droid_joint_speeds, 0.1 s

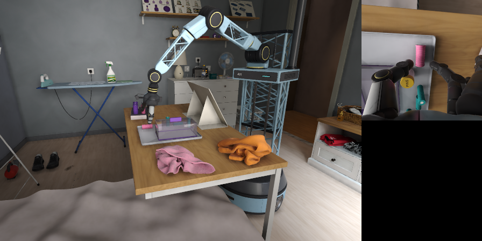R joints 4 63 -21 81 20 32 85, 832 -264 833, 10 -16 -98, -41 -91 10, 40, tips 0 -33 176, 30 124 157, 0 30 178, -30 124 157. Torso joints 592. Base. Camera 1487 837 1223, -61 -73 -30, -77 64 0

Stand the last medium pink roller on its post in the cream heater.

[0.02, 0.13, 0.03, -0.05, 0.03, -0.08, 0.00, 0.74, 0.000, 0.000, 0.000, 0.000, -0.003, 0.014, 0.000, 0.000, 0.000, 0.000, 0.000, 0.000, 0.001, 0.000, 0.000, 0.00]
